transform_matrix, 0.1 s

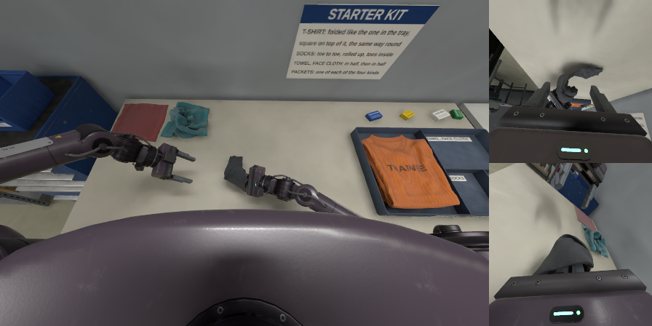R 373 41 102, 39 88 -28, 70 -9 70, 4. L 372 205 154, 1 -68 -73, 100 1 0, 79. Base. Head 0 63. Camera 117 1 713, 45 0 -89, 0 -100 0
right matrix: -0.595 0.704 0.388 0.373 0.469 -0.088 0.879 0.041 0.653 0.704 -0.278 0.102; gripper: 0.004
left matrix: -0.003 1.000 0.008 0.372 0.733 0.008 -0.680 0.205 -0.680 0.004 -0.733 0.154; gripper: 0.079
base: 0.000 0.000 0.000
head: -0.001 1.100

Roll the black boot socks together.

right matrix: -0.479 0.787 0.389 0.373 0.449 -0.161 0.879 0.040 0.754 0.595 -0.276 0.098; gripper: 0.002
left matrix: -0.003 1.000 0.009 0.372 0.735 0.009 -0.678 0.205 -0.678 0.004 -0.735 0.154
head: 0.001 1.099
